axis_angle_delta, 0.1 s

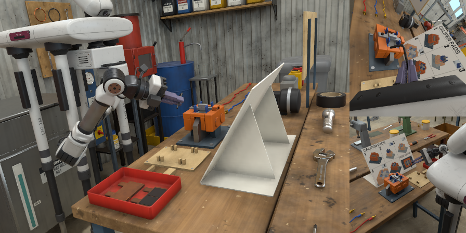R 647 -155 185, 56 71 -43, 68 -10 72, 5. Base. Camera 1107 -962 400, -49 82 -28, 87 48 -11

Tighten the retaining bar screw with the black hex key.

position: 0.2 4.1 1.0; rotation: -0.07 -0.88 0.48 20.4; gripper: 0.0
base: 0.0 0.0 0.0
